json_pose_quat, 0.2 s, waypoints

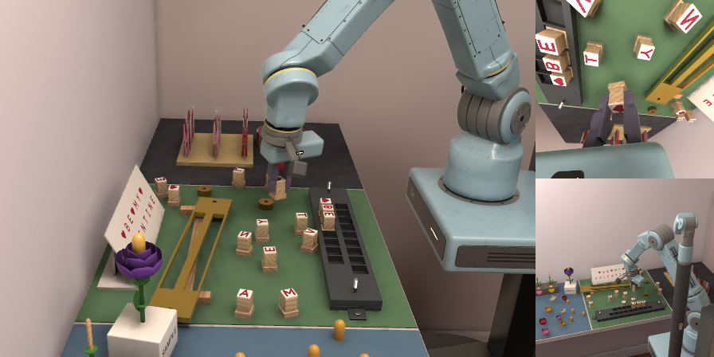R 505 191 90, 8 -13 -99, 88 47 1, 18. Camera 559 1169 540, -4 -91 -41, -100 2 4
{"arm": {"position": [0.505, 0.191, 0.090], "rotation": [0.066, 0.514, 0.855, -0.035], "gripper": 0.018}}

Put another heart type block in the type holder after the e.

{"arm": {"position": [0.460, 0.221, 0.090], "rotation": [0.061, 0.628, 0.775, -0.044], "gripper": 0.011}}
